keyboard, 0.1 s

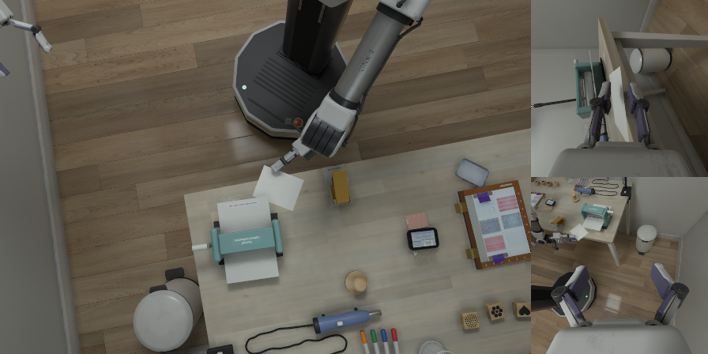R -508 797 330, 41 62 -67, -88 7 -47, 96. L 47 1237 163, -76 30 -58, 23 95 19, 28. Camera 1246, 1 99 10, 100 -1 0

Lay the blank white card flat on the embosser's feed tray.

L> r2 s1
